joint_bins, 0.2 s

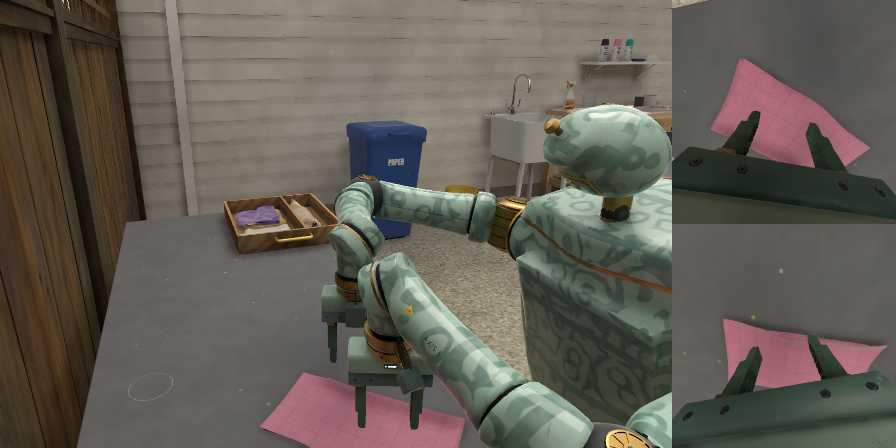R joints 116 38 -91 110 132 -109 38, 509 -142 77, 1 3 -100, -93 36 0, 63. L joints 103 14 -75 94 134 -128 13, 518 15 79, -2 -3 -100, 93 -37 -1, 63. Torso joints 163. Base. Camera 756 511 563, -29 -90 -33, -95 31 0

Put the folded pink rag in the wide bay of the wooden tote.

130 123 123 133 122 139 158 155 122 118 136 108 123 121 95 155 128 128 128 128
